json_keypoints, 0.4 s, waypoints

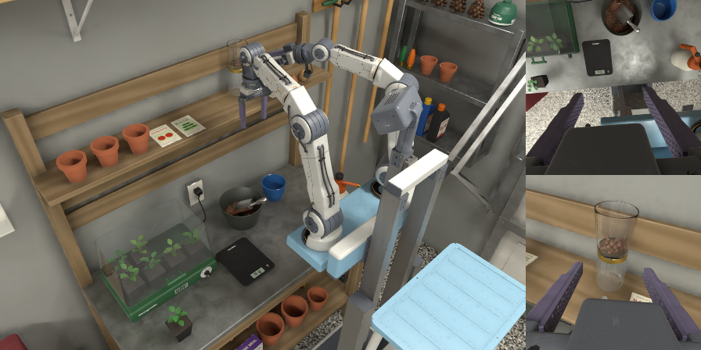R 789 -2 776, 88 31 -37, 34 -94 0, 80. L 635 185 667, 0 0 -100, 0 -100 0, 80. Camera -365 992 1521, 58 -49 -65, -65 -76 0
{"right": {"points": [684.4, -39.5, 819.8, 772.5, 45.4, 775.7, 806.5, -48.7, 775.9]}, "left": {"points": [635.2, 185.2, 786.8, 635.1, 135.1, 666.8, 635.1, 235.1, 666.8]}}

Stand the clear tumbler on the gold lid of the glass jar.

{"right": {"points": [681.1, -40.9, 820.3, 769.0, 43.8, 775.6, 802.9, -50.2, 775.8]}, "left": {"points": [635.2, 185.1, 786.7, 635.2, 135.1, 666.7, 635.2, 235.1, 666.8]}}
